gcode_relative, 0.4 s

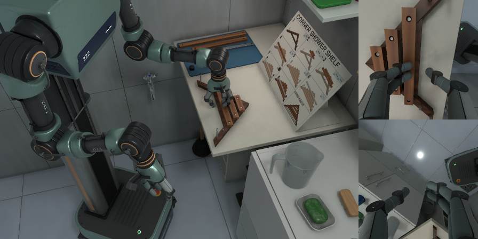R 395 -255 165, 25 -5 -97, -91 32 -25, 36, tips 0 -27 145, 12 26 147, -12 26 147. L 432 266 42, 4 2 -100, -88 -48 -5, 26, tips 0 24 145, 12 -20 145, -12 -20 145. Base. Camera 663 -712 1098, -26 60 -75, 94 34 -5

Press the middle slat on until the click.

T1 G91 G1 X1.0 Y0.3 Z-0.4 A0.0 B0.0 C0.0 S36.0
T2 G91 G1 X0.4 Y2.7 Z21.3 A0.0 B0.1 C-0.5 S16.0
T2 M100 (thumb) 0.0 -9.8 -3.0
T2 M100 (index) 0.0 10.7 -4.0
T2 M100 (middle) 0.0 10.3 -4.0
